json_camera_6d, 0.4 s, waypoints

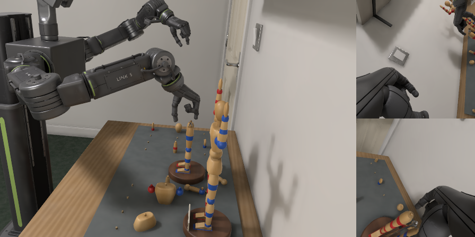R 22 -4 898, -5 92 38, 91 -11 41, 36, tips 13 8 104, 13 76 106, 6 37 62, -8 34 55, -18 33 50. L 24 -311 1215, 36 88 31, -65 0 76, 17, tips 13 -19 104, 12 -60 105, 6 -37 62, -8 -33 55, -18 -33 50. Base. Camera 538, 6 -92 -38
{"right": {"position": [0.022, -0.004, 0.898], "rotation": [-0.417, -0.365, 0.832, 0.907, -0.112, 0.405], "gripper": 0.036, "thumb": [0.013, 0.008, 0.104], "index": [0.013, 0.076, 0.106], "middle": [0.006, 0.037, 0.062], "ring": [-0.008, 0.034, 0.055], "little": [-0.018, 0.033, 0.050]}, "left": {"position": [0.024, -0.311, 1.215], "rotation": [-0.665, 0.475, -0.576, -0.653, 0.004, 0.757], "gripper": 0.017, "thumb": [0.013, -0.019, 0.104], "index": [0.012, -0.060, 0.105], "middle": [0.006, -0.037, 0.062], "ring": [-0.008, -0.033, 0.055], "little": [-0.018, -0.033, 0.050]}, "base": [0.000, 0.000, 0.000]}

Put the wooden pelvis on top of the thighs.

{"right": {"position": [0.028, 0.008, 0.856], "rotation": [-0.215, -0.373, 0.902, 0.975, -0.029, 0.221], "gripper": 0.034, "thumb": [0.013, 0.008, 0.104], "index": [0.013, 0.071, 0.105], "middle": [0.006, 0.037, 0.061], "ring": [-0.008, 0.034, 0.055], "little": [-0.018, 0.033, 0.049]}, "left": {"position": [0.021, -0.312, 1.216], "rotation": [-0.665, 0.475, -0.577, -0.653, 0.007, 0.758], "gripper": 0.017, "thumb": [0.013, -0.020, 0.104], "index": [0.012, -0.060, 0.105], "middle": [0.006, -0.037, 0.062], "ring": [-0.008, -0.033, 0.055], "little": [-0.018, -0.033, 0.049]}, "base": [0.000, 0.000, 0.000]}
